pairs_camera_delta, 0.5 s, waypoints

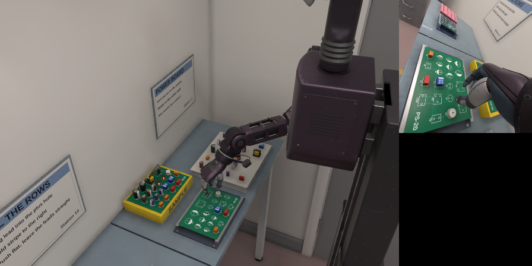R 43 196 1297, 2 81 58, -88 29 -38, 13, tips 13 21 104, 13 57 106, 6 37 62, -8 34 56, -18 33 50. Base. Camera 1792, -3 -81 -59

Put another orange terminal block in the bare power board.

position x=-9 y=-97 z=+136 rotation rx=+1.0 ry=+29.0 rz=+20.1 grip=-1 thumb thumb_x=+0 thumb_y=+0 thumb_z=+0 index index_x=+0 index_y=+0 index_z=+0 middle middle_x=+0 middle_y=+0 middle_z=+0 ring ring_x=+0 ring_y=+0 ring_z=+0 little little_x=+0 little_y=+0 little_z=+0
